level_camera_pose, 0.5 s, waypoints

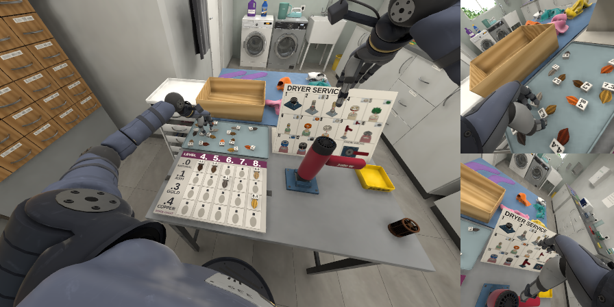R 306 208 407, 0 100 0, 46 0 89, 96, tips 15 -12 123, 21 106 124, 4 106 125, -13 107 122, -28 104 102. L -113 503 597, 18 98 -12, -51 -1 -86, 19, tips 15 -23 125, 15 -71 126, 7 -43 74, -10 -40 66, -21 -39 59. Base. Head 27 49. Camera 549, 0 75 66, 100 0 0
R577552352500600500546500589096t500500500i500500500m500500500r500500500l500500500 L472626399518598488449499414019t500500500i500500500m500500500r500500500l500500500 B500500500 E500500

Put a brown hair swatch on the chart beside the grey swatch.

R576552352 L472632399518598489449500414019t500501500m500499500
